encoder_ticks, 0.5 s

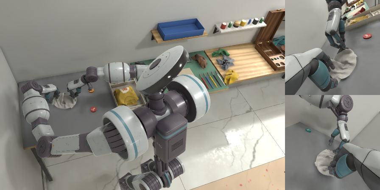R joints 73 20 -79 83 55 -43 6, 721 152 64, 5 8 -100, 54 83 10, 0, tips 20 50 153, 31 59 154, 5 62 155. L joints 54 34 -29 69 76 -74 -61, 777 291 53, 0 -1 -100, -39 92 -1, 36, tips 21 -29 153, 30 -86 155, 6 -86 155. Torso joints 524. Base. Camera -381 511 1531, 45 -42 -78, -58 -81 10
2878,2279,1154,2998,2675,1559,2120,0,20,50,153,31,59,154,5,62,155,2664,2431,1718,2830,2907,1206,1358,36,21,-29,153,30,-86,155,6,-86,155,524,0,0,2048

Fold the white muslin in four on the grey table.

2878,2279,1154,2998,2675,1559,2120,1,25,83,139,28,39,144,7,50,148,2705,2399,1696,2740,2955,1135,1186,37,21,-29,153,30,-86,155,6,-86,155,524,0,0,2048
